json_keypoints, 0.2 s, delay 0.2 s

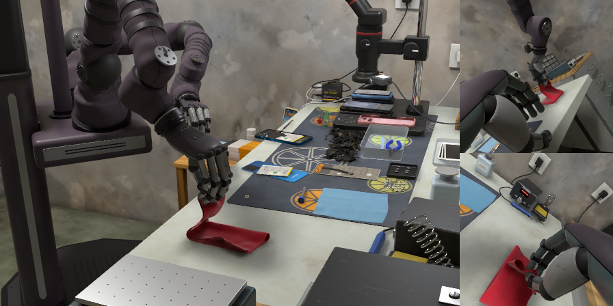R 177 -759 89, 10 -12 -99, 62 -77 16, 0, tips 15 37 139, 21 51 141, 4 47 140, -12 43 136, -27 46 121. L 225 -434 74, -17 -65 -74, 9 74 -67, 30, tips 15 -20 140, 21 -65 141, 4 -65 141, -13 -65 136, -27 -68 121. Camera -153 -1778 564, 32 88 -34, 94 -35 -3
{"right": {"points": [164.7, -744.7, 208.0, 170.7, -751.4, 87.9, 183.1, -766.8, 91.0], "thumb": [15.4, 37.1, 138.9], "index": [21.2, 50.9, 140.7], "middle": [4.0, 47.0, 140.1], "ring": [-12.4, 43.2, 135.9], "little": [-27.3, 45.8, 120.5]}, "left": {"points": [245.0, -356.1, 163.4, 227.2, -415.9, 57.9, 222.8, -452.5, 91.1], "thumb": [14.5, -19.9, 139.7], "index": [21.3, -64.5, 140.6], "middle": [3.7, -64.6, 140.7], "ring": [-12.6, -64.9, 136.1], "little": [-27.3, -67.7, 120.6]}}

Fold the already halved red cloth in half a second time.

{"right": {"points": [169.3, -749.8, 206.9, 173.4, -755.5, 86.7, 185.8, -770.9, 89.5], "thumb": [16.5, 53.5, 132.7], "index": [19.9, 39.6, 136.0], "middle": [4.4, 42.4, 138.0]}, "left": {"thumb": [14.7, -20.5, 139.7], "index": [21.3, -64.6, 140.6], "middle": [3.8, -64.6, 140.7], "ring": [-12.6, -65.0, 136.1], "little": [-27.3, -67.9, 120.6]}}
